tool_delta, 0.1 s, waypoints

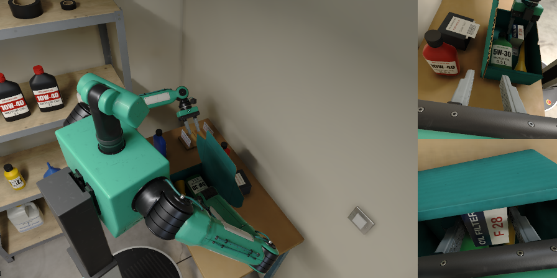R 64 1357 809, -14 96 25, -87 0 -49, 67. L 13 1154 1159, 38 64 -67, -87 -1 -50, 40. Base. Camera 1406, 6 72 69, 100 -8 0

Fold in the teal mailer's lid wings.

R486498433500500499500 L501500500 B500500500
